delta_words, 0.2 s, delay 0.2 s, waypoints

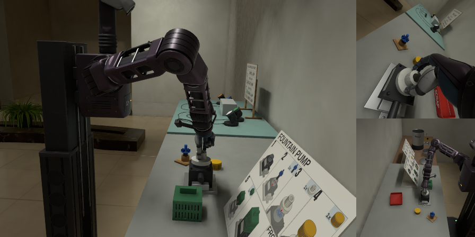R 92 354 968, 1 100 0, 26 0 97, 48, tips 13 9 105, 20 70 106, 6 69 105, -9 34 55, -18 32 50. Base. Camera 473, 1 23 97, 100 -3 0

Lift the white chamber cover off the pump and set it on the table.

R down 1 cw 20 open 1t500500500i501500500m500500500r500500500l501500499 B501500500
